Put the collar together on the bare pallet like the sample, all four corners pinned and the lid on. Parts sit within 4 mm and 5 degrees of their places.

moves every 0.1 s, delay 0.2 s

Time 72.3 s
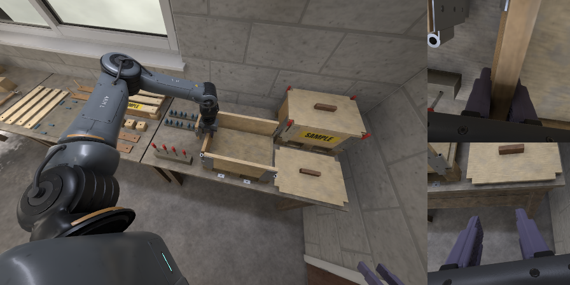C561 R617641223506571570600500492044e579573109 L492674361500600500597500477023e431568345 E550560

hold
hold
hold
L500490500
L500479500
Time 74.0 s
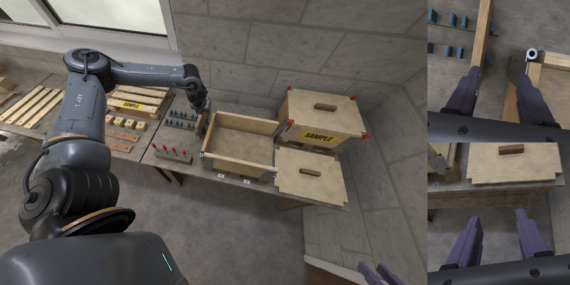C561 R617641222506571570600500492044e579573109 L484656390510591540597500477049e413564341 E550560

L493522526512500497500
L496518513506500498500e499511500
L499510505503500499500e498510499
Le498505499
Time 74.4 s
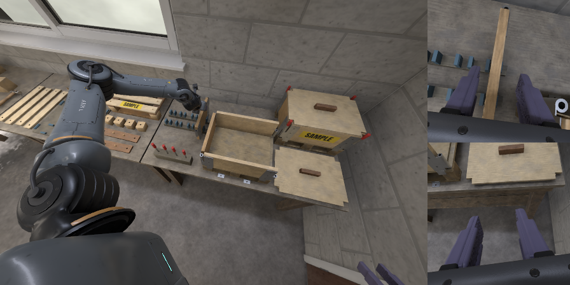C561 R617641223506571570600500492044e579573109 L479664405513579559597501477049e409570340 E550560

hold
hold
L501510503
L502520507
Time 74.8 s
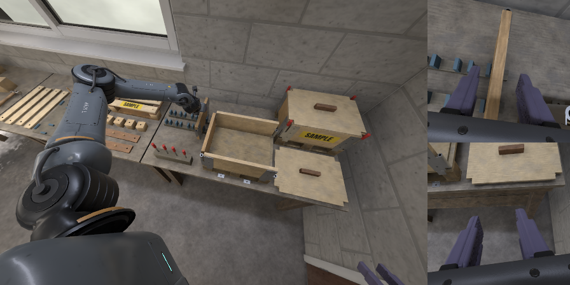C561 R617641222506571570600500492044e579573109 L479668408514577563597501477049e409573340 E550560

L503527509500500499500
L503529511500500499460
L502526509500500500460
L502520507500500500460e517507503
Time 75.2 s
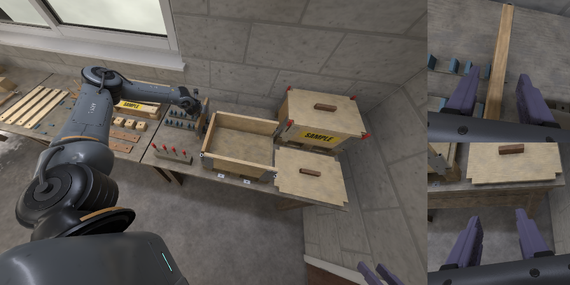C561 R617641223506571570600500492044e579573109 L480675410515577563597500477049e414576342 E550560

L501512504
L501503502500500500460
L500500500500500500471
hold
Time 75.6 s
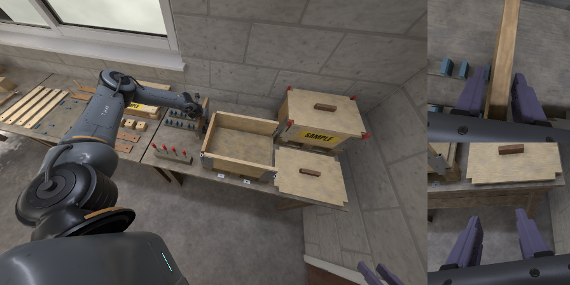C561 R617641223506571570600500492044e579573109 L481684414515577563597500477029e420579343 E550560

hold
hold
L500489500
L500476500
L501459503
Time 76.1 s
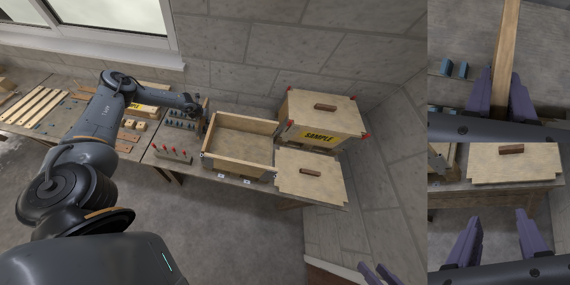C561 R617641222506571570600500492044e579573109 L480684413515577562597500477023e421579343 E550560

L501448502
L501443501
L502444501
L503444500
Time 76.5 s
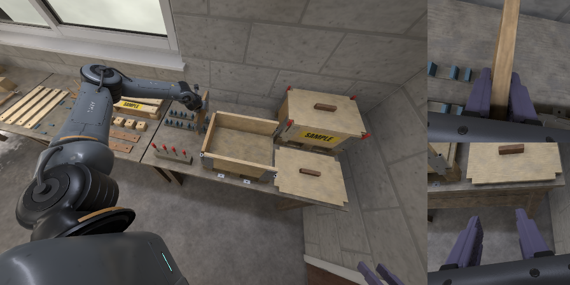C561 R617641222506571570600500492044e579573109 L480667413514577562597500477023e413574342 E550560

L505444500e490486496
L507444498e495486499
L509444497e498485498
L513447493
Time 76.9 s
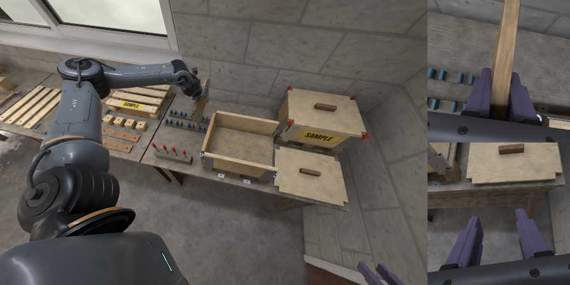C561 R617641222506571570600500492044e579573109 L481643413514577562597500477023e407567340 E550560

L519451490
L525463486
L531476482
L537488477
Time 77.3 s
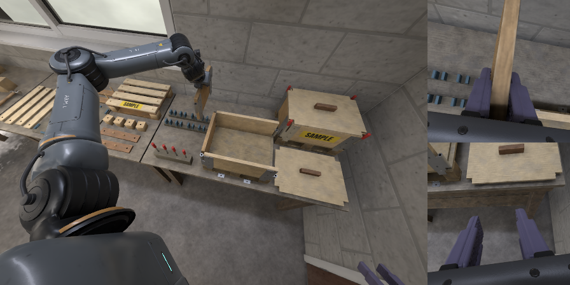C561 R617641222506571570600500492044e579573109 L488622409515577562597500477023e408561340 E550560

L542495474
L544497472e538489505
L544498471e542487503
L545497471e544485500
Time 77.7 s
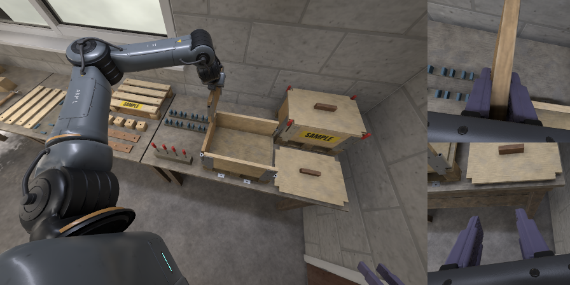C561 R617641222506571570600500492044e579573109 L505619398515577563597500478023e421557343 E550560

L544498472e546483497
L544497472e547478492
L544498471e548478488
L544497471e549482485
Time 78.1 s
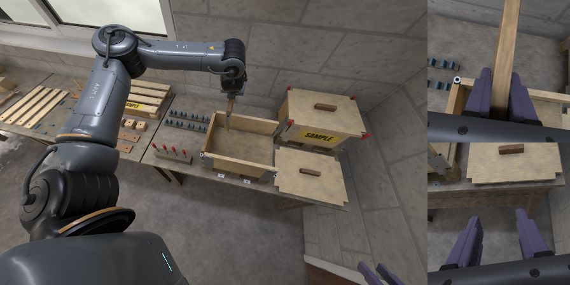C561 R617641222506571570600500492044e579573109 L524619385515577563597500478023e441551343 E550560

L543497472e546488484
L543497472e546490480
L544498471500501500500e546490476
L544497471e545495475
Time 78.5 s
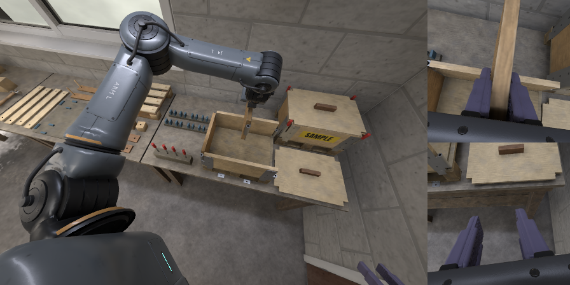C561 R617641222506571570600500492044e579573109 L544619373514577562597500478023e462544337 E550560

L544497471e543501474
L544498471e542505472
L544499472e540508470
L542501473e538510468
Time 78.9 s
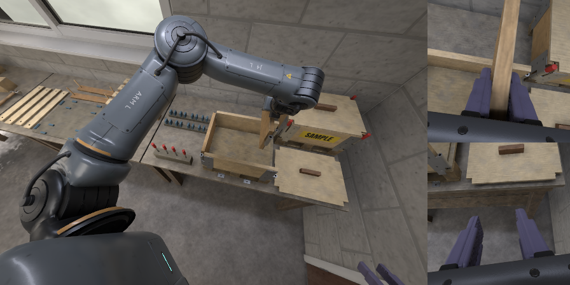C561 R617641222506571570600500492044e579573109 L561618361515577562597500477023e483542326 E550560

L540506474e537514466
L533518478e530520471
L526531483e524526476
L516541490e519529482
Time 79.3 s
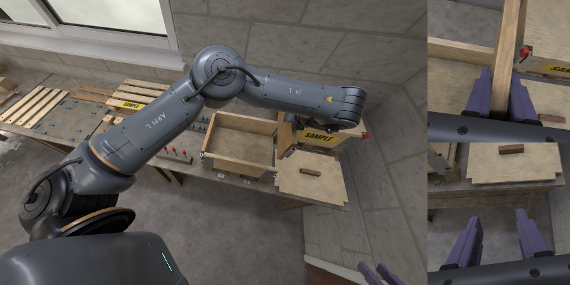C561 R617641222506571570600500492044e579573109 L580620349515577562597500477023e500547311 E550560

L509544494e513533490
L503536498e506527497
L500524500e502515499
L500511501
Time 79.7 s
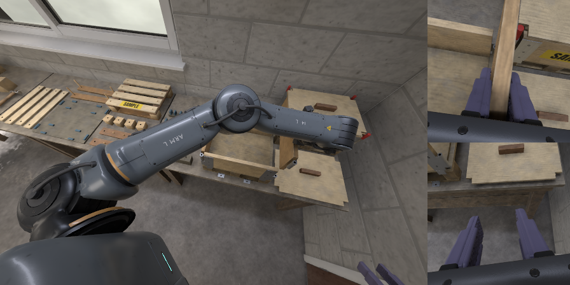C561 R617641222506571570600500492044e579573109 L588637344515577563597500477023e509560303 E550560

hold
hold
hold
hold
hold
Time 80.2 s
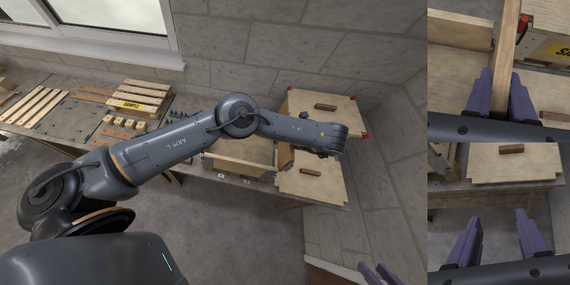C561 R617641222506571570600500492044e579573109 L588645343515577562597500477023e510565302 E550560

L501497501
hold
L501498501
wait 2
L498507500
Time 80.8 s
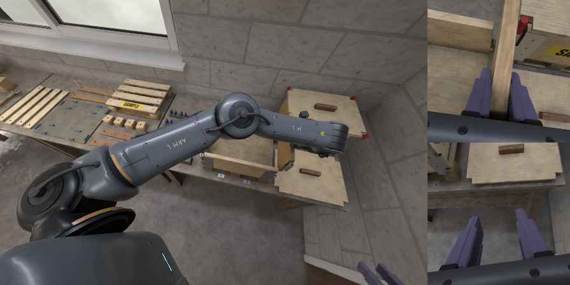C561 R617641222506571570600500492044e579573109 L588645344515577562597500477023e510565302 E550560

L497517500
L496525500
L498529500
L498530500500500501500
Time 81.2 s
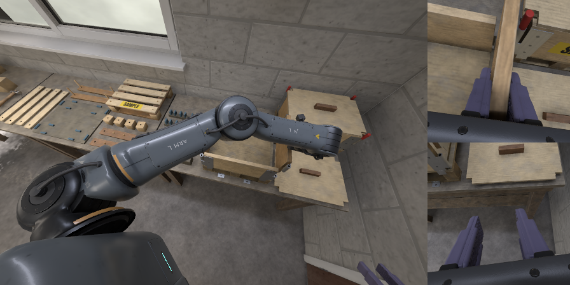C561 R617641222506571570600500492044e579573109 L588649344515577562597500477023e510567303 E550560

L499527500
L500521500
L500517500e499517498
L499512501e500514499
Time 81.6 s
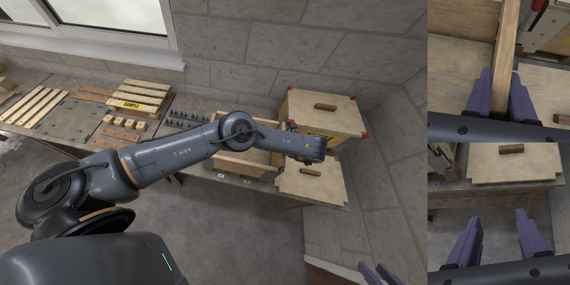C561 R617641222506571570600500492044e579573109 L587664344514577563597501477023e511577300 E550560

L499508501e500507499
L500503500e500502500
L500501500500500500521
hold
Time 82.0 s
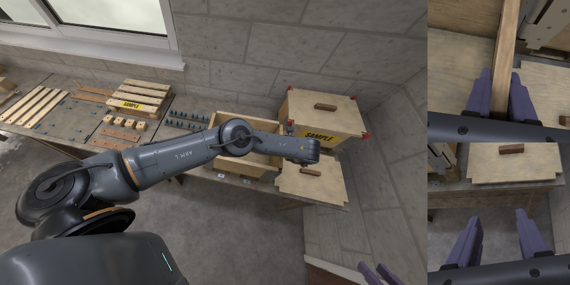C561 R617641222506571570600500492044e579573109 L586669344514577563597500477023e511582299 E550560

hold
L500501500
hold
hold
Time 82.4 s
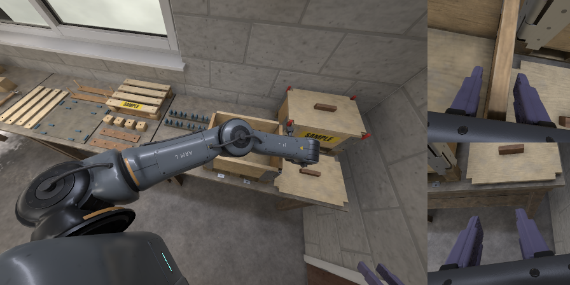C561 R617641223506571570600500492044e579573109 L586669344514577563597500477044e511583299 E550560

hold
hold
hold
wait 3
L500500499
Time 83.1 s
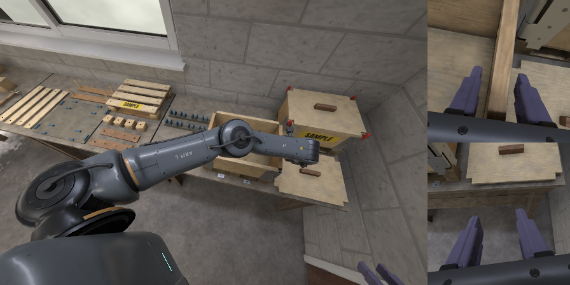C561 R617641223506571570600500492044e579573109 L586670344514577563597501477044e511583299 E550560

L500497499
L500487500
L499474501
L497460501500502500500
L492453502500505500500
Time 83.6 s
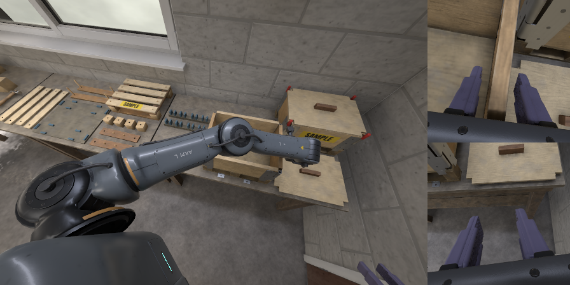C561 R617641222506571570600500492044e579573109 L586667344514577563597501477044e511581300 E550560

L484454504500508499500
L476461504500513499500e464457542
L467475505500518500500
L459489506500522500500
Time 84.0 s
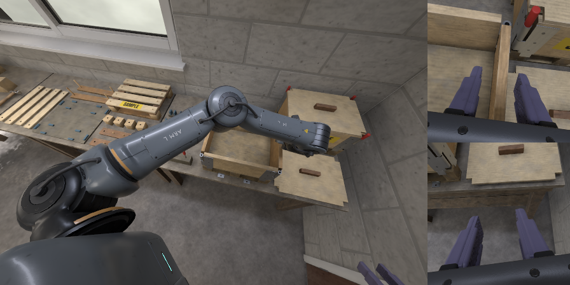C561 R617641222506571570600500492044e579573109 L582648345520576562595500470044e503565313 E550560

L453496506501525499500
L451500505501526498500
L450501504500527498500
L449501504500527499500
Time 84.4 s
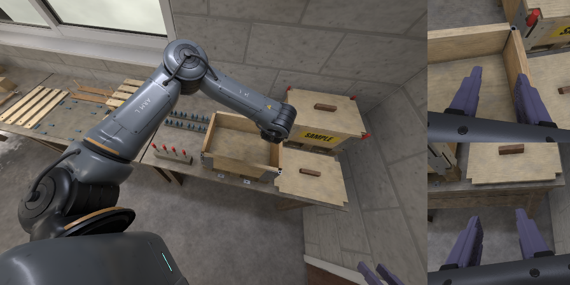C561 R617641222506571570600500492044e579573109 L566641347539575553581500441044e477553332 E550560

L449501504500527499500
L449501503500527498500
L450501503501527498500e407530494
L449501503501527498500e413538485
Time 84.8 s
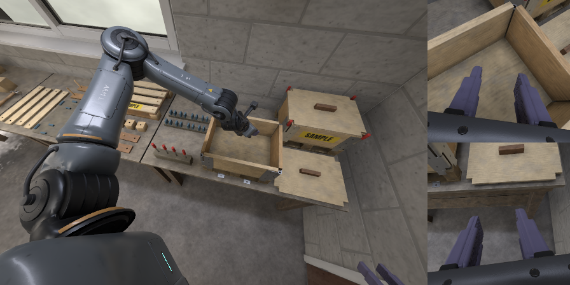C561 R617641223506571570600500492044e579573109 L543641348558574534551499414044e438553343 E550560

Re501499500 L449501503501526498500e427534478
L451500504501525498500
L462500504500520499500
L476499503500513499500
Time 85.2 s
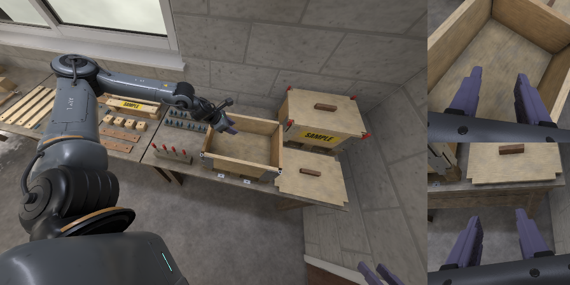C561 R617641222506571570600500492044e579573109 L521641349569572509513499401044e402567337 E550560

L489500501
L496501500500502500500
hold
hold
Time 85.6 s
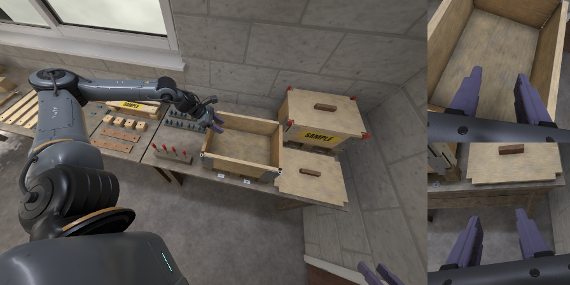C561 R617641223506571570600500492044e579573109 L509641350571570495493500400044e391570332 E550560

B500500501
B499500508
B498499521
B498499535
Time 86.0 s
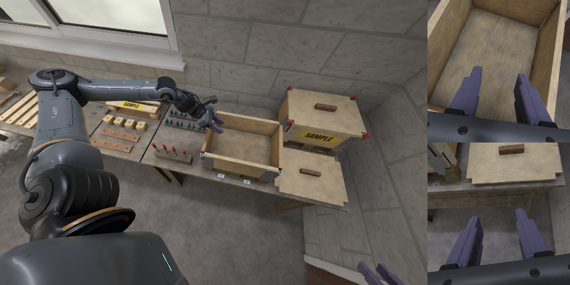C561 R617641222506571570600500492044e578573108 L509641350571571494491500400044e391570332 E550560

B497498547
B496498557
L500500500 B495498564
B494497569
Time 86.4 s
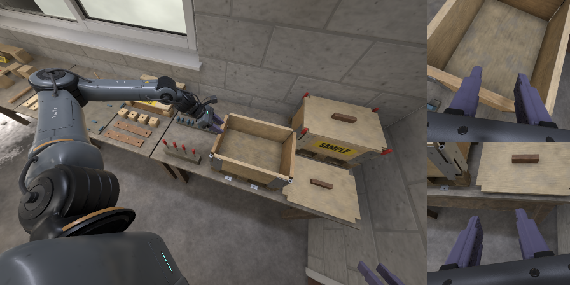C561 R617641223506571570600500492044e577573106 L509641350571571494492500400044e394570334 E550560

B494497572
B495497572
B495497569
B495498563
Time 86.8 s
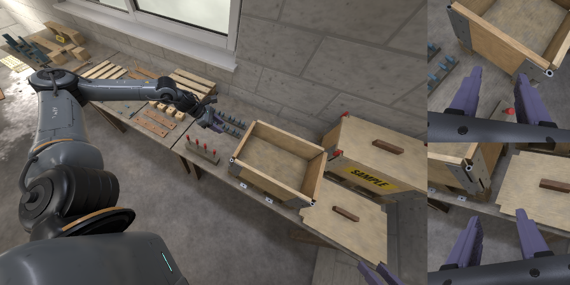C561 R617641222506571570600500492044e576573106 L509641350571571494492500400044e394570334 E550560

B496499554
B497499543
B498499531
B499500518
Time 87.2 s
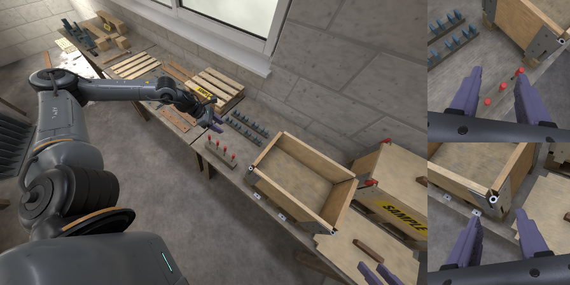C561 R617641223506571570600500492044e579573109 L509641350571571494492500400044e391570332 E550560

hold
hold
hold
hold
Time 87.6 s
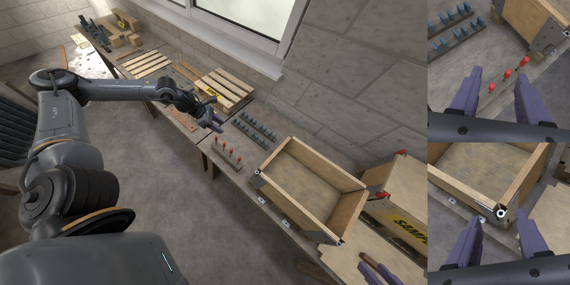C561 R617641223506571570600500492044e579573109 L509641350571571494492500400044e391570331 E550560

hold
hold
E487500
E459502
E425503
